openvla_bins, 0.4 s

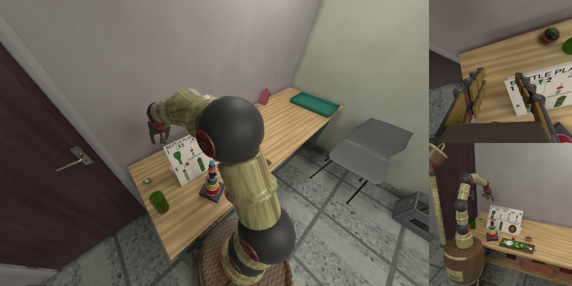R -307 -27 806, -32 33 89, 89 -23 40, 55. Base. Camera 892, 0 -71 -70

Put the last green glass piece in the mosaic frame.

45 142 119 98 139 188 106 128 128 128
